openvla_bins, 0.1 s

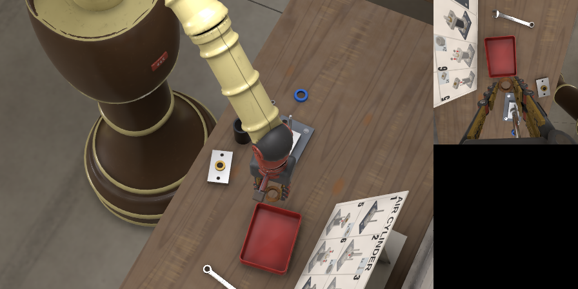R 133 109 1702, 7 42 91, -94 -28 21, 37. Camera 1767, -8 -43 -90

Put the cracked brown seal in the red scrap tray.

128 144 140 127 127 127 67
